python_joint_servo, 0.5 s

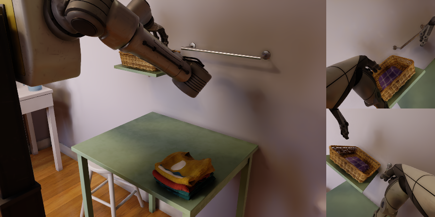R joints 49 26 -49 133 16 -106 67, 566 -19 461, 22 11 -97, 96 15 23, 104, tips 9 -10 133, 25 111 135, 7 113 135, -12 113 132. L joints 28 34 -5 139 37 -97 31, 584 241 495, 27 -16 -95, -92 24 -30, 104, tips 9 10 133, 25 -112 135, 7 -113 135, -11 -113 132. Torso joints 907. Base. Camera -352 -831 662, 72 59 -36, 64 -77 0
right.servo_j([0.848, 0.453, -0.854, 2.324, 0.273, -1.853, 1.174])
right.gripper.move(0.104)
right.move_thumb(0.009, -0.010, 0.133)
right.move_index(0.025, 0.111, 0.135)
right.move_middle(0.007, 0.113, 0.135)
right.move_ring(-0.012, 0.113, 0.132)
left.servo_j([0.489, 0.599, -0.091, 2.419, 0.638, -1.694, 0.541])
left.gripper.move(0.104)
left.move_thumb(0.009, 0.010, 0.133)
left.move_index(0.025, -0.112, 0.135)
left.move_middle(0.007, -0.113, 0.135)
left.move_ring(-0.011, -0.113, 0.132)
torso.move(0.907)
base.move(0.000, 0.000, 0.000)

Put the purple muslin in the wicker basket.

right.servo_j([0.700, 0.568, -0.825, 2.422, 0.256, -1.843, 1.197])
right.move_index(0.025, 0.113, 0.135)
right.move_ring(-0.012, 0.112, 0.132)
left.servo_j([0.434, 0.589, -0.074, 2.478, 0.638, -1.699, 0.561])
left.move_middle(0.006, -0.113, 0.136)
